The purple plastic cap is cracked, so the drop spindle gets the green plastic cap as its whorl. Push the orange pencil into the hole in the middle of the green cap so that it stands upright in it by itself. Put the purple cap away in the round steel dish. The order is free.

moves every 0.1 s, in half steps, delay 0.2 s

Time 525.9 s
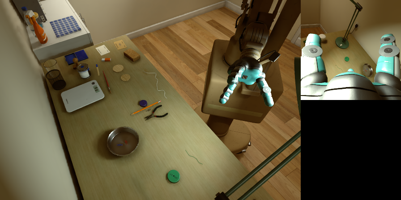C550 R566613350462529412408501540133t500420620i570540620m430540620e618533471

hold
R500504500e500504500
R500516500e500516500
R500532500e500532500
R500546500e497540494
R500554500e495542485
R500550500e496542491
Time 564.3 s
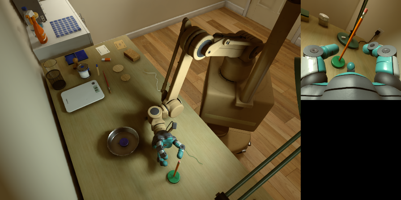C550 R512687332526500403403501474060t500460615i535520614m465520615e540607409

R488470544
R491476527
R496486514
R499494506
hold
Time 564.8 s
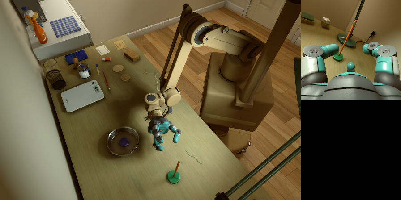C550 R509679344526500403403501474060t500460615i535520614m465520615e540599418

hold
hold
hold
hold
hold
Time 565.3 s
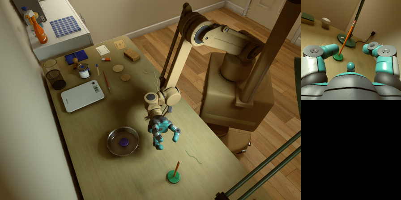C550 R509679344526500404404501474060t500460615i535520614m465520615e540599419

hold
hold
hold
hold
hold
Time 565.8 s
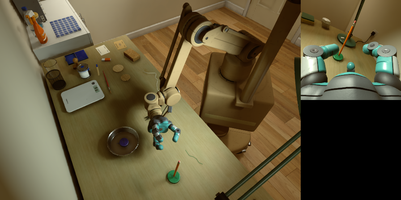C550 R509679344526500404404501474060t500460615i535520614m465520615e540599419

done
